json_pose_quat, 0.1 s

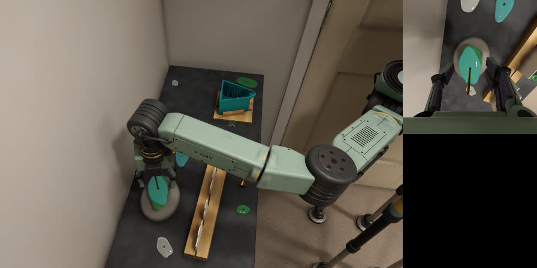R 811 234 101, 4 1 -100, -96 -29 -4, 65. Camera 634 617 840, 9 -60 -80, -99 -15 0
{"arm": {"position": [0.811, 0.234, 0.101], "rotation": [0.018, -0.802, 0.597, -0.014], "gripper": 0.065}}

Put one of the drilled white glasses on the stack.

{"arm": {"position": [0.818, 0.201, 0.102], "rotation": [0.076, -0.778, 0.622, -0.054]}}
